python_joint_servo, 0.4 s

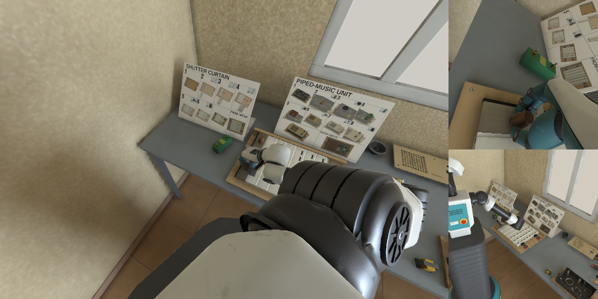R joints -39 47 110 18 -32 32, 285 -411 828, 0 1 -100, 100 -3 0, 19, tips 16 31 124, 24 64 125, 5 64 125, -10 43 56, -22 42 51. Torso joints 449. Base. Head -42 54. Camera 43 -54 1542, 44 -39 -81, -67 -74 0
arm.servo_j([-0.674, 0.822, 1.927, 0.319, -0.565, 0.560])
arm.gripper.move(0.019)
arm.move_thumb(0.016, 0.031, 0.124)
arm.move_index(0.024, 0.064, 0.125)
arm.move_middle(0.005, 0.064, 0.125)
arm.move_ring(-0.010, 0.043, 0.056)
arm.move_little(-0.022, 0.042, 0.051)
torso.move(0.449)
base.move(0.000, 0.000, 0.000)
head.move(-0.732, 0.944)

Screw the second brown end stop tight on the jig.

arm.servo_j([-0.473, 0.442, 1.925, -0.214, -1.126, 1.199])
arm.gripper.move(0.004)
arm.move_thumb(0.015, 0.050, 0.117)
arm.move_index(0.023, 0.055, 0.122)
arm.move_middle(0.006, 0.055, 0.121)
arm.move_ring(-0.010, 0.044, 0.055)
